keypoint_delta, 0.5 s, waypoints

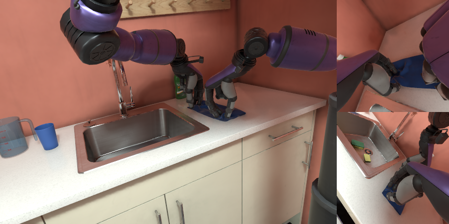R 207 363 892, 8 99 7, -70 1 71, 22, tips 26 58 217, 42 106 219, 11 106 219, -17 70 116, -37 68 105. L 98 364 1084, -5 100 -4, -49 -6 -87, 47, tips 26 -45 217, 41 -118 220, 11 -118 219, -17 -70 116, -37 -68 104. Camera 1306, -4 35 94, 99 12 0

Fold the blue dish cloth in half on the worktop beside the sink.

R504458497499500496501501498t500499500i500500500m500500500r500500500l500500500 L500487500t500500500i500500500m500499500r500500499l500500500
